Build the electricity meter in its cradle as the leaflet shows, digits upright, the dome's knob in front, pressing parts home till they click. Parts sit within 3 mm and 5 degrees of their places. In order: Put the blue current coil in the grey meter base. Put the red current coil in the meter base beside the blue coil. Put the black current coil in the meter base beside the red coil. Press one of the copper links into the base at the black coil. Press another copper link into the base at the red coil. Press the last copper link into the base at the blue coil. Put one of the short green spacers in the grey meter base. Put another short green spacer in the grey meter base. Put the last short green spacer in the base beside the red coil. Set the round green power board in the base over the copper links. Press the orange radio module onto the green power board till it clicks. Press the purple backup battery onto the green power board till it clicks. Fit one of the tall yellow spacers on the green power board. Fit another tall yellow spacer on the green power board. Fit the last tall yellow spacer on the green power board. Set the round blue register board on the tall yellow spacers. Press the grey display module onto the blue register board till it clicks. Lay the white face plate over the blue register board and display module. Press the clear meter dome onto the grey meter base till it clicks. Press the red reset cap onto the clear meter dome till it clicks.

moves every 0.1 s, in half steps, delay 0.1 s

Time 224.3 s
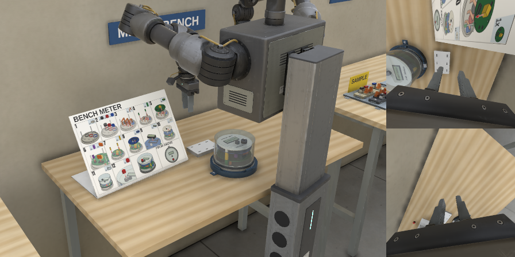C525 R555643734500600499599500485026e613557744 L494670665503600500455501589036e451574628

L453416522500508497500
L449414527500510497500
L445418529500510497500
L443422529500512497500e503444472
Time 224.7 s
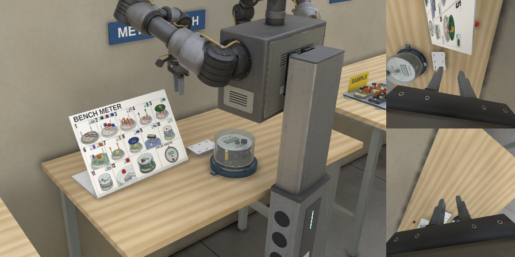C525 R555643734500600499599500485026e613557744 L484652670506600500461502592036e449562621

L433438532501518496500
L426460534502522494500
L421490535502524491500
L416516534502524491500
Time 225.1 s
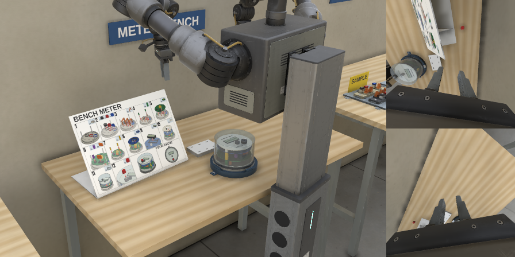C525 R555643734500600499599500485026e613557744 L469643677511599500476503597036e449557618

L426546524502522494500
L441568515502518497500
L451584505502514497500
L457594500501512498500
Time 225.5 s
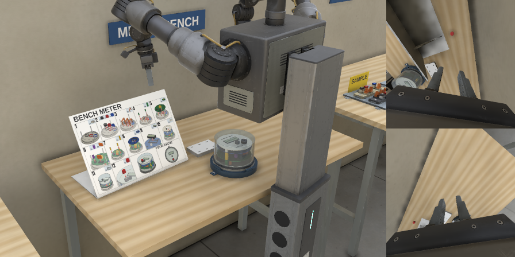C525 R555643734500600499599500485026e613557744 L455656681515599499489503599036e447567622

L461600495501512498500e490560513
L464602495503512500500
L469602491503510500500
L478602489501508498500
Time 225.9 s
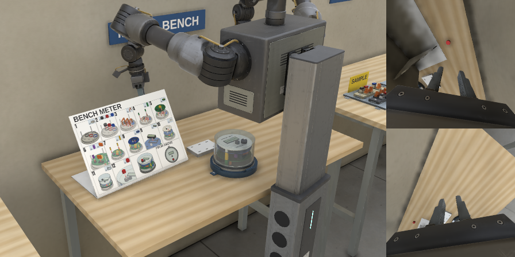C525 R555643734500600499599500485026e613557744 L447677680516599499498502600036e445580624

L484604485501508498500e490582503
L488602483503508500500e492582497
L488598483503506500500e495582496
L488590486503506500500e501578498
